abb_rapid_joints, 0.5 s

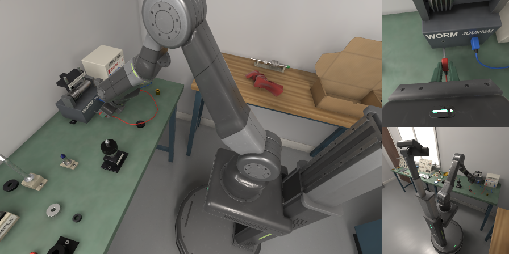R joints 6 49 84 24 11 -29, 692 -107 53, 61 2 -80, 3 -100 0, 15. Torso joints 482. Base. Camera 228 347 662, 10 -64 -76, -96 -27 10
MoveAbsJ [5.8,49.0,83.8,24.0,10.9,-29.4], vmax, fine, tool0;
g_MoveTo 14.9;
Set_torso [482.4];
Set_base [0.0,0.0,0.0];

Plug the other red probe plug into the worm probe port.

MoveAbsJ [4.8,49.9,82.7,17.4,11.1,-21.9], vmax, fine, tool0;
g_MoveTo 0.0;
Set_base [0.1,-0.1,0.0];
